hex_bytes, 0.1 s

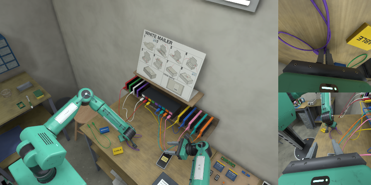R 160 1006 587, -81 48 35, 40 0 92, 51. L -121 1241 810, -23 88 42, -88 0 -47, 7. Base. Camera 1256, -1 69 72, 100 1 0

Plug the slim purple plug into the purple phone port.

80080080080080080089F7FF7FD7FA800800800FFF800800800
